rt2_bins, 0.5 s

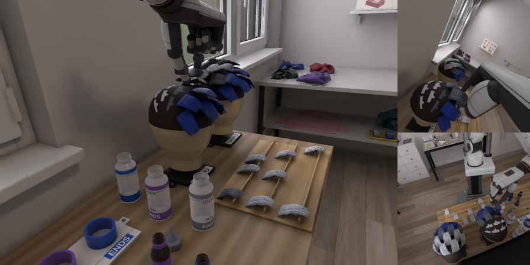R 666 62 330, 18 -25 -95, 21 -93 29, 17, tips 21 40 177, 22 94 178, 9 64 89, -15 61 80, -31 59 73. Base. Camera 189 511 449, 66 -64 -39, -71 -70 -4

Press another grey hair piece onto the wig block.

0 141 128 111 123 125 127 251 128 128 128 128 128 128 128 128 128 128 128 128 128 128 128 128 128 128
